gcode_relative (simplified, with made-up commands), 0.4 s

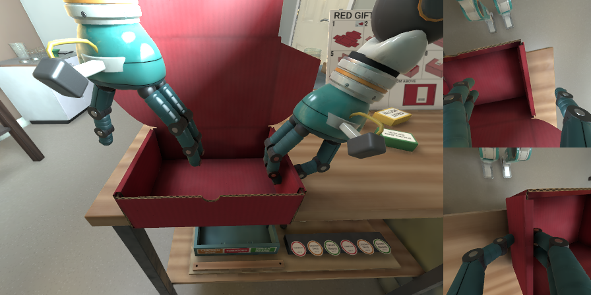R 396 -123 44, 3 35 -94, 5 94 35, 6, tips 0 -12 144, 12 11 145, -12 11 146. L 413 87 104, 4 2 -100, 29 96 3, 126, tips 0 73 146, 12 -77 145, -12 -73 147. Base. Head -4 37. Camera 195 -7 256, 80 -6 -60, -7 -100 0

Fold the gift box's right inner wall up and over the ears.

T1 G91 G1 X-0.5 Y-0.4 Z-0.3 A0.0 B0.0 C0.0 S0.4
T1 M100 (thumb) 0.0 -1.2 1.1
T1 M100 (index) 0.0 1.1 1.0
T1 M100 (middle) 0.0 1.1 1.0
T2 G91 G1 X-6.5 Y-17.5 Z13.0 A-9.3 B-3.8 C-22.5 S126.1
T2 M100 (index) 0.0 1.9 0.6
